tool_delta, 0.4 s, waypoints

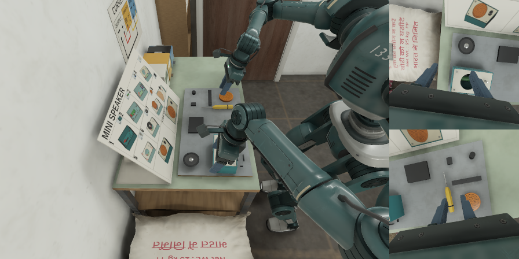R 101 569 660, -33 94 -1, -2 0 100, 31. L 46 551 324, -31 95 5, 15 0 99, 76. Base. Camera 1489, -2 78 62, 100 3 0

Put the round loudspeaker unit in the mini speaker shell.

R493526444501497497501 L559530564498503507500 B500500500
